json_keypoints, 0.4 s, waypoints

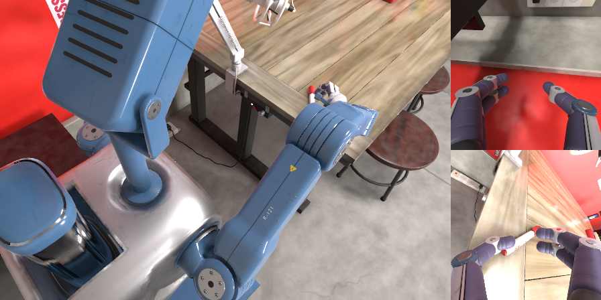R 702 -28 798, 42 75 -51, 72 7 69, 30, tips 0 -24 130, 12 22 130, -12 23 130. L 566 738 505, 16 66 -74, -99 11 -12, 56, tips 0 37 145, 12 -36 147, -12 -36 147. Camera -26 -311 1491, 43 40 -81, 71 -70 3
{"right": {"points": [651.7, -118.4, 859.2, 683.9, -29.6, 781.0, 719.9, -26.3, 815.6], "thumb": [0.0, -24.4, 129.6], "index": [11.5, 22.5, 130.4], "middle": [-11.5, 23.1, 130.4]}, "left": {"points": [546.6, 659.5, 593.0, 528.6, 742.2, 499.8, 603.5, 734.2, 509.2], "thumb": [0.0, 37.2, 145.3], "index": [11.5, -35.8, 146.6], "middle": [-11.5, -35.8, 146.6]}}

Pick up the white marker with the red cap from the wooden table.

{"right": {"points": [659.2, -112.1, 876.0, 682.1, -36.5, 782.3, 708.1, -15.1, 819.3], "thumb": [0.0, -24.3, 129.6], "index": [11.5, 22.1, 129.7], "middle": [-11.5, 23.7, 130.4]}, "left": {"points": [546.5, 659.6, 592.9, 528.7, 742.4, 499.7, 603.6, 734.3, 509.1], "thumb": [0.0, 36.9, 145.9], "index": [11.5, -36.1, 146.7], "middle": [-11.5, -36.1, 146.7]}}
